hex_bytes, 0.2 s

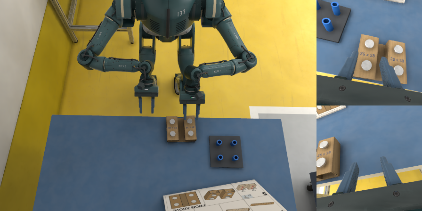R -73 1098 416, -1 58 -82, -100 1 2, 45. L 135 1067 371, 0 69 -72, -100 0 0, 44. Base. Camera 1162, -1 93 37, 100 2 0

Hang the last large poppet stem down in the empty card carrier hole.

80080080080080080098188E7A26C581880C819827800800800
